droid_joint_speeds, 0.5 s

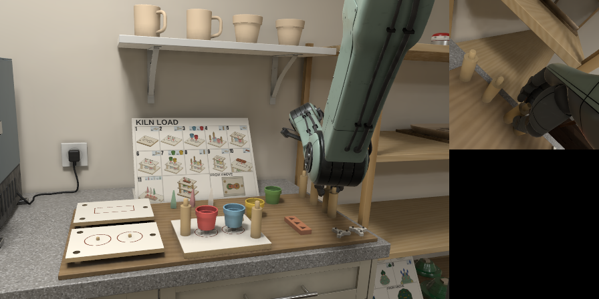R joints 79 25 77 -33 -81 58, 98 -640 87, -3 -2 -100, -74 -67 3, 28, tips 20 33 149, 31 81 150, 9 79 150, -13 48 80. Torso joints 825. Base. Camera 176 490 426, 21 -96 -20, -97 -22 4

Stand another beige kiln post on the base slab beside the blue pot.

[0.00, 0.00, 0.00, 0.00, 0.00, 0.00, 0.95, -0.001, 0.002, 0.000, 0.000, -0.019, -0.001, -0.002, -0.002, 0.001, 0.000, 0.000, 0.000, 0.000, 0.000, 0.000, 0.000]
